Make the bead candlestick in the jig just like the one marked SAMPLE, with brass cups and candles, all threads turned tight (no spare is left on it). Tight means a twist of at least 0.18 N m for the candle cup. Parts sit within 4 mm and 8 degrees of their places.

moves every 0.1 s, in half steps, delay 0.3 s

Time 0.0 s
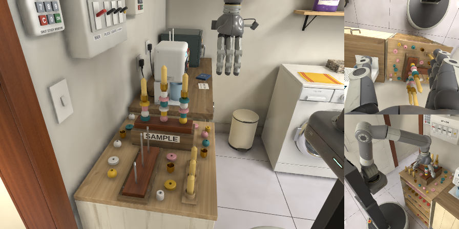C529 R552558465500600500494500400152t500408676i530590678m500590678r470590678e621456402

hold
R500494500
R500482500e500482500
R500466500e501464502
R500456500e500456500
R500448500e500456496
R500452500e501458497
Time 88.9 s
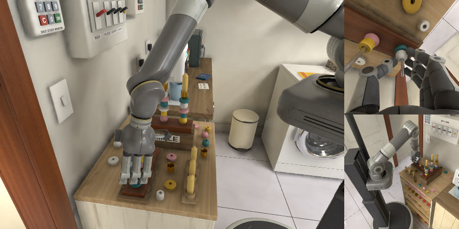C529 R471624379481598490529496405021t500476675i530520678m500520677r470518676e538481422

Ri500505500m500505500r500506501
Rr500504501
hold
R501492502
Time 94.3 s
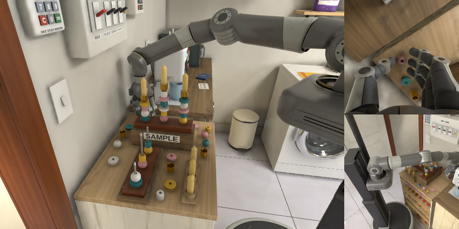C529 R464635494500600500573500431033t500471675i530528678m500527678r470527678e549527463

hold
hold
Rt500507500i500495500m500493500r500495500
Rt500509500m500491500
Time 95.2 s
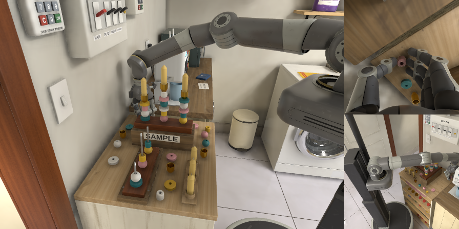C529 R464636494500600500573500431022t500476676i530523678m500522678r470522678e549528463

Rt500507498i500499499m500496499r500500499
Rt500508497i500497499m500495499r500497499
hold
R500496500t500506498m500493498
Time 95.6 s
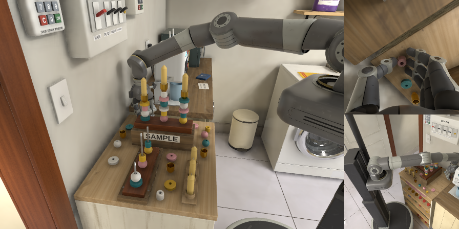C529 R464636494500600500573500431021t500478675i530520678m500522678r470520677e549528463

R500490500r500498500
R504476500500502500500i500499500m500492498
R508458498498504501500
R515432494497510506500m500491498
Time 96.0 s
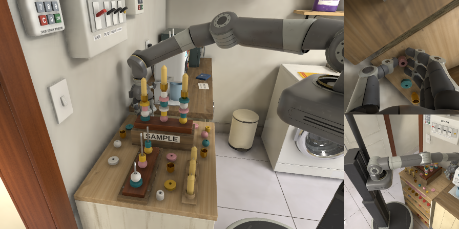C529 R464636494500600500573500431020t500480674i530517677m500523678r470518677e550527463

R527408488496520509500i500499500
R536392483494524510500t500505499r500499500e572396536
R532390476494526510500e571404526
R525390471495526507500e559410509
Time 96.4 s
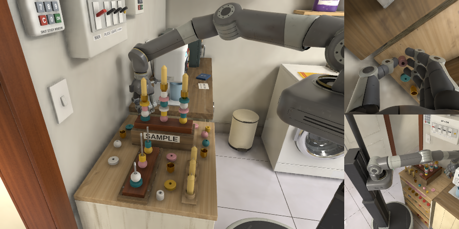C529 R467621492496600499566502425019t500480675i530517677m500523679r470517677e558512469

R516388466496524505500
R509388461496522502500
R501390456496520500500t500506499i500499500m500490497r500499500
R497394447496518497500
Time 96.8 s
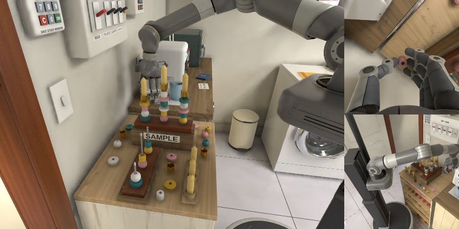C529 R473596486488599498550504414019t500480675i530516677m500522679r470516677e571491471

R494398438498516496500
R492410422497512495500e497450461
R493424411497508495500e494458460
R494446401499502494500i500499500e490464460
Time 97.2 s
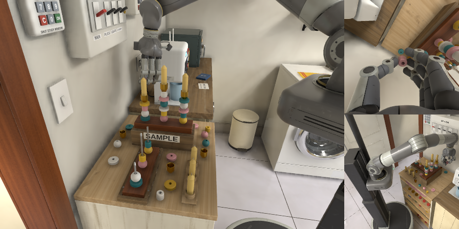C529 R473573475488599499538503407019t500480676i530515677m500522679r470515677e575475464

R497468388499498494500
R498490386499494494500t500505498m500491497
R499512385499490494500
R500528386497486495500t500504498i500501500
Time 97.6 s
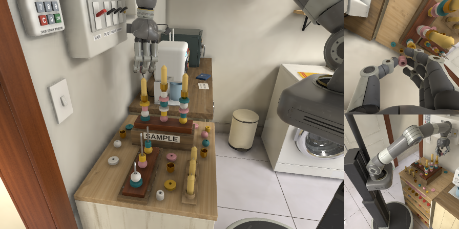C529 R472561456491600498535501406019t500480676i530515677m500522679r470515677e573466455

R502542390498482496500t500504499m500492498r500501500
R502552394500480496500m500490497
R502558399500480496500t500506498i500499500r500499500e457526482
R502562402498480496500t500507498m500490497r500499500
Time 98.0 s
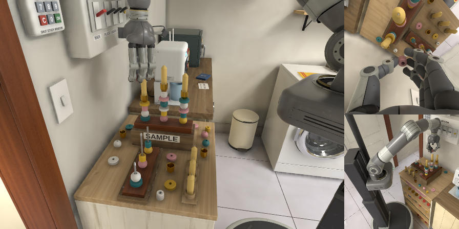C529 R472564430496600497543499410019t500480676i530515677m500522679r470515677e567465448

R503566405498478496500
R504568405498478496500t500506498
R502570406498480496500t500505498i500501500m500491497r500501500
R503568412498480496500m500492497
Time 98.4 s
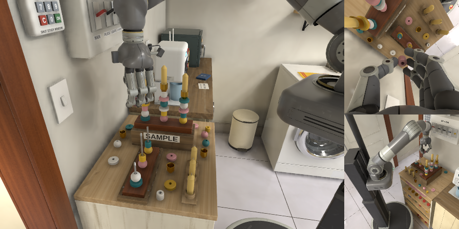C529 R472578408500600496556497417019t500480676i530514677m500522679r470515677e556472443

R502562424499482498500t500504499m500492498
R502548444499486498500
R503530467499492498500t500505498m500490497
R502514487
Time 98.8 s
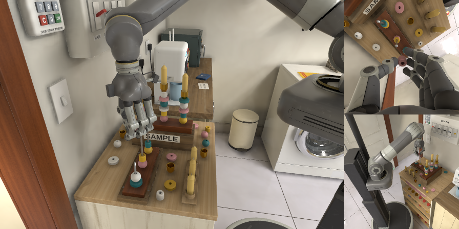C529 R473595386504600496570495429019t500480676i530515677m500522679r470516677e544481436

R501504497
hold
R500500500
Rt500506498i500499500r500499500
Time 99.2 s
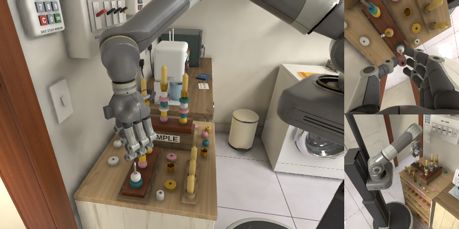C529 R473599381505600496572494431019t500479676i530515677m500522679r470516677e541484433

hold
R500500500t500507498
Rt500506498
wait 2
R500506500t500504499i500501500m500491497r500501500
R500516500e494516506
R499522498
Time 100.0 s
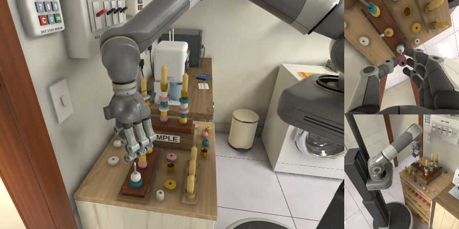C529 R473600381505600496572494431019t500480676i530514677m500522679r470515677e541484433

R499526498
R500522500500498500500
R500518500
R500518500
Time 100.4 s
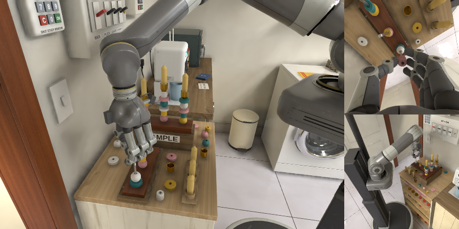C529 R473604381505600496572494431019t500479676i530515677m500522679r470516677e540487434

R502520499
R500526500
R500532500
R500538500
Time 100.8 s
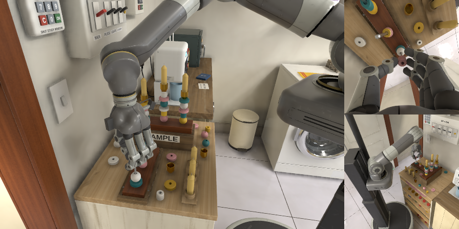C529 R473609380505600496573493432019t500479676i530515677m500522679r470516677e538490433

R500536500
R500524500
R503512501
hold
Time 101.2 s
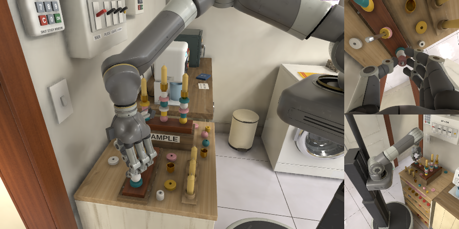C529 R473617380505600496573493432019t500479676i530515677m500522679r470516677e536494433

hold
hold
Rt500504499m500493498
Rt500501499m500498499
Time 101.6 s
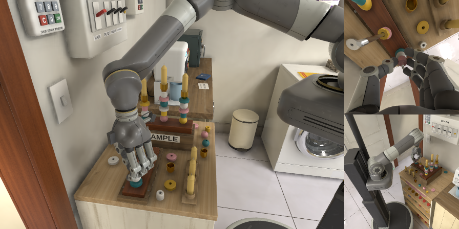C529 R473618381505600496573494432019t500479676i530515677m500522679r470516677e536495433

Rt500499500i500501500m500501500r500501500
Rt500498500i500503500m500502500r500503500
Rt500497500i500504500m500503500r500504500
Rt500495500i500505500m500504500r500505500
Rt500492500i500509501m500506500r500508501
Rt500494500i500508501m500503499r500508501
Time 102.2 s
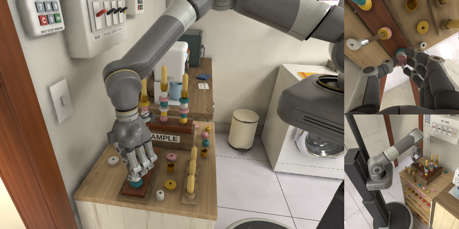C529 R473618381505600496573494432024t500477676i530517677m500524679r470518677e536495433

Ri500507501
hold
R500498500
R500490500
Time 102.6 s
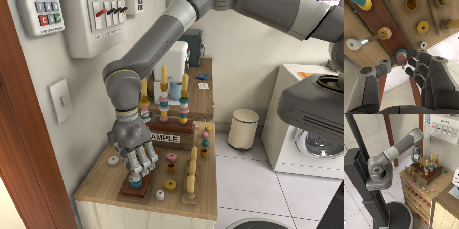C529 R473618381505600496573494432034t500471676i530526678m500528678r470526678e536495433

R502478499
R504460498
R502446499
R500450500
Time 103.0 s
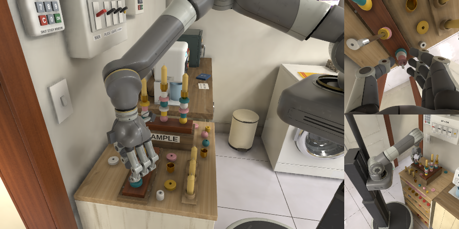C529 R473617380505600496573494432035t500470676i530527678m500528678r470527678e537493433

R500466500
R500482500e504496503
R500490500e502500504
R500496500
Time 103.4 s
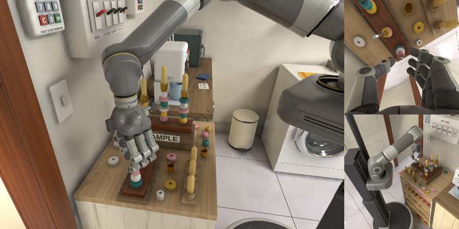C529 R473606380505600496573494432035t500470676i530527678m500528678r470527678e540487433

hold
hold
Rt500492501i500496500m500496500r500496500
Rt500491501i500494498m500494498r500494498
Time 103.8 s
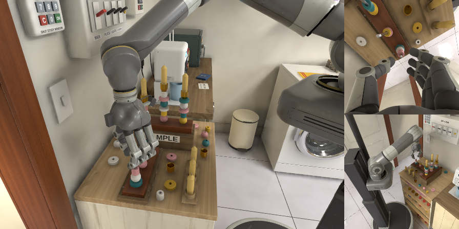C529 R473604380505600496573494432035t500470676i530527678m500528678r470527678e540487433

Rt500491501
Rt500491501i500494498m500494498r500494498
Rt500491501i500494498m500494498r500494498
Rt500491501i500494498r500494498
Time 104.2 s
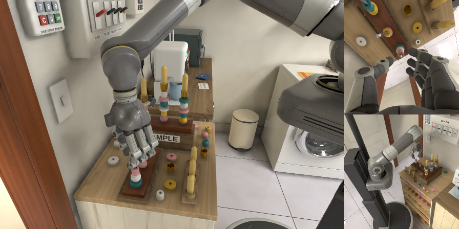C529 R473605380505600496573494432037t500462677i530522677m500523676r470522676e540487433

Rt500491500i500494498m500495499r500494498
Rt500491500i500494498m500496499r500494498
Rt500491500i500494498m500496500r500494498
Rt500491500i500494498m500496500r500494498
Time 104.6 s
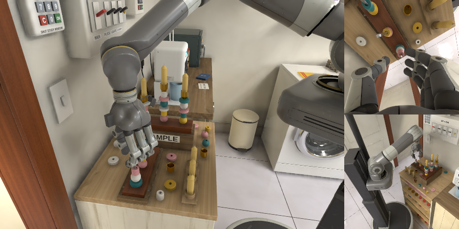C529 R473605380505600496573494432040t500454678i530516675m500518675r470516674e540487433

Rt500491499i500494497m500496499r500494497
Rt500491500i500494498m500495499r500495498
Rt500491499i500495497m500495498r500495498
R498494501t500491499i500495498m500496499r500496499
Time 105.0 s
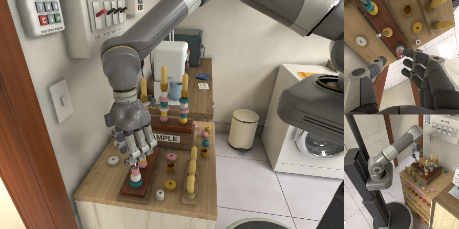C529 R473605380505600496573494432046t500443678i530508672m500512674r470508671e540487433

R494488506501502502500t500491499i500496499m500496499r500496499
R479492520504508503500t500491499i500496499m500496499r500496499
R464506538506514506500t500493499i500496499m500496499r500496499
R448536551506520508500t500494499i500496498m500496498r500496498
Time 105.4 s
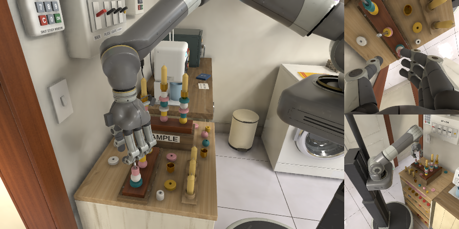C529 R472603381504600497572495431051t500434677i530503670m500508673r470503670e540486433

R442564561509526509500i500496498m500496498r500496498
R444578560512530509500i500496498m500496498r500496498e473554492
R447582558513532511500m500496499e471560488
R450576552512540509500
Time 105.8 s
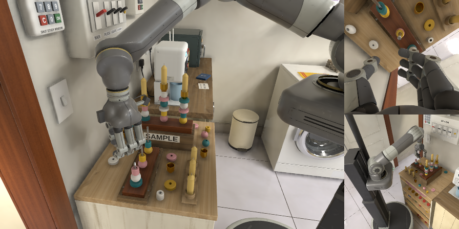C529 R462611391500600501561501421053t500428676i530499668m500504671r470499668e537492432

R456564544510544506500
R469548528506530503500r500499500
R486532512504514503500
R497516504504506503500
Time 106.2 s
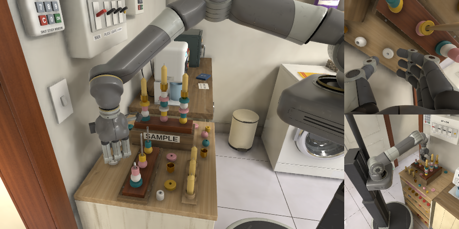C529 R451627403497599511535511407050t500427676i530497667m500500670r470497667e530506428

R498506501
R500502500
hold
hold
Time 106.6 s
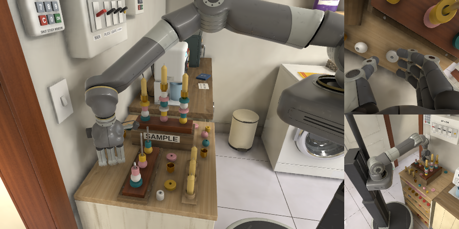C529 R449632405496599513528513405050t500427676i530497667m500500670r470496667e529510426

hold
hold
R500506500
R502514499
R503524501
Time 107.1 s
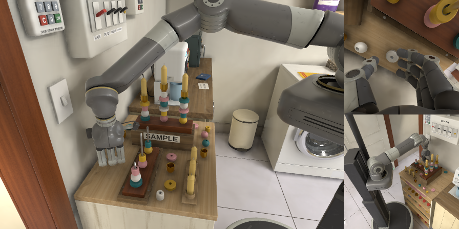C529 R449632405496599513529513405050t500427676i530497667m500500670r470496667e529510426

R503528501
R500526500
R500518500
R502510499
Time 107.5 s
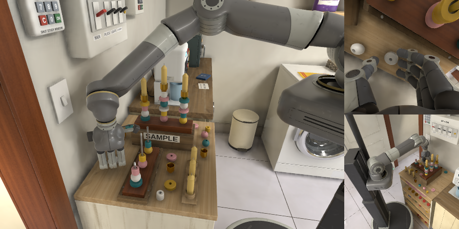C529 R449637405496599513528513405050t500427676i530497667m500500670r470496667e528513425

R500504500
R500502500m500501501
Rm500502502
Rm500503502
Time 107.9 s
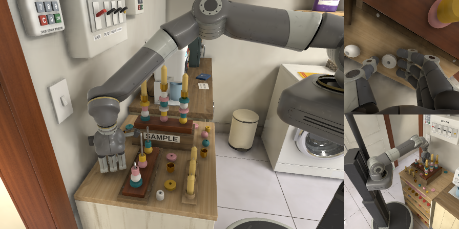C529 R449639405496599513529514405049t500427676i530497667m500499669r470496667e528514425

Rm500504502
Rt500509501m500503502
Rm500500499
Rt500509501m500499499
Rt500508501
Rt500509501
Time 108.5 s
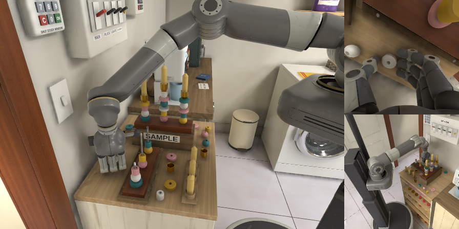C529 R449639405496599513528514405044t500432677i530497667m500499670r470496667e528514425

Rt500510501
Rt500510500
Rt500509500
R502502499497500499500m500499499
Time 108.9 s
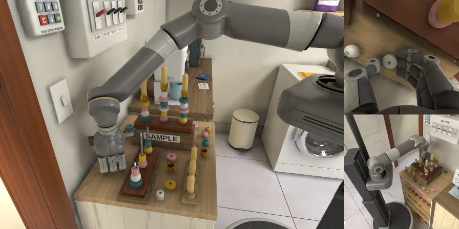C529 R449639405496599513528514405037t500438677i530497667m500498669r470496667e528514425

Rt500508500
hold
Rt500507499
Rt500506499m500498499
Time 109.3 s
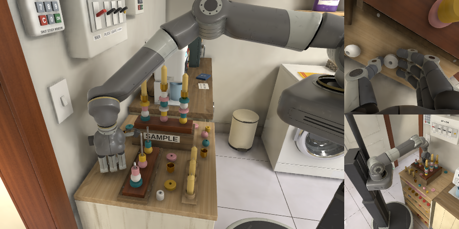C529 R449639405496599513528514405036t500441677i530497667m500500670r470496667e528514425

hold
Rt500506499
R502500499t500507499
R500496500t500508499
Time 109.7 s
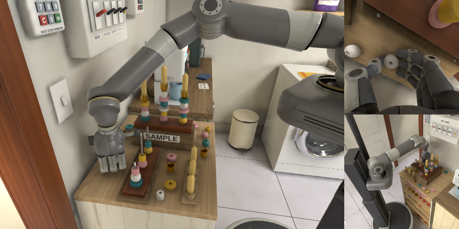C529 R449639405496599513529513405035t500443676i530497667m500501670r470496667e528514425

R500494500t500509499
R500492500t500509500
R502488499
R505466497500494500500
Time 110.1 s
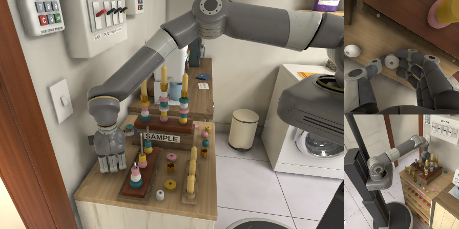C529 R449638405496599512529513405035t500445676i530497667m500503671r470496667e528514425

R511442492498488501500e514454517
R522422481496482502500e522438524
R532412471496480500500
R536408465494494497500
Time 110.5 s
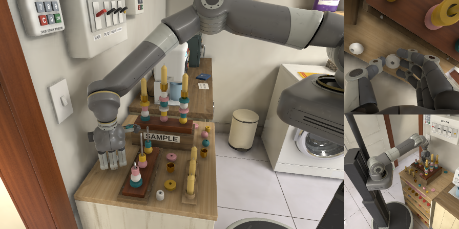C529 R450631404495599512533513406035t500446676i530497667m500505671r470496667e530508427

R536408460493508495500
R534408466493520495500
R539406470493526495500e532440505
R548410479493530495500
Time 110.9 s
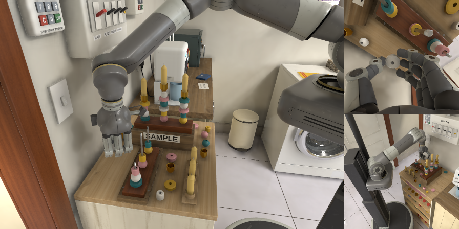C529 R458611396495600507538509408035t500447676i530497667m500505671r470496667e536491430

R556416490495532496500
R557430497498530496500
R553450501501526497500
R537472501501518497500
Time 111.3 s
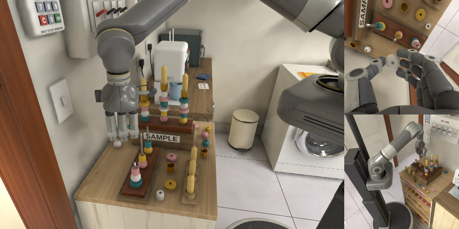C529 R470589392498600504514504401035t500447676i530497667m500505671r470496667e546476432

R520488503501510497500
R508498502
hold
hold
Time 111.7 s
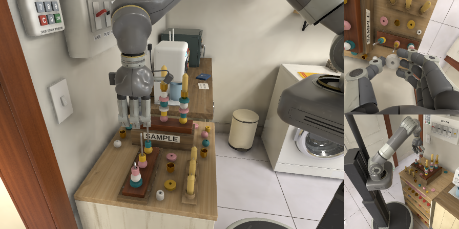C529 R477583392499600504503504400035t500447676i530497667m500505671r470496667e553467432

hold
hold
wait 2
R500510500
R501520502501500502500
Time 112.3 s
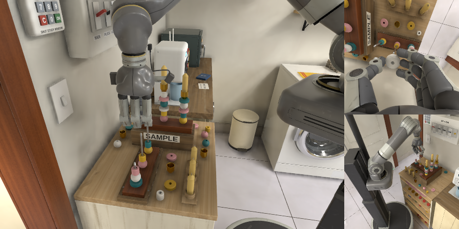C529 R477584392500600505503505400035t500447676i530497667m500505671r470496667e553467432

R500532509502500504500
R499538512503500505500
R500534509
R501526506499500503500e494514510
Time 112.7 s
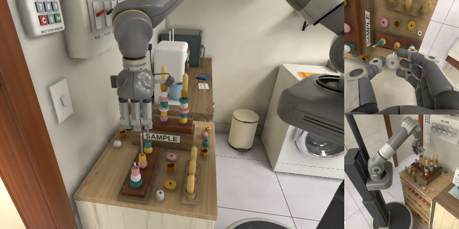C529 R477588393499600505503505400035t500447676i530497667m500505671r470496667e551469432

R501522502e494514510
R501520502
R500518500
R499520498
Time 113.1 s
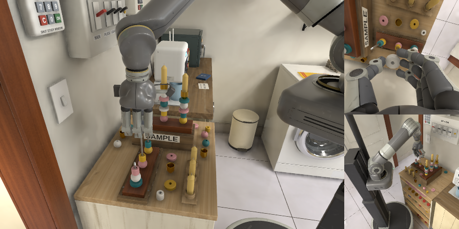C529 R477595394497600505503505400035t500447676i530497667m500505671r470496667e550472433

R500530500
R501544502
R500556500
R500564500
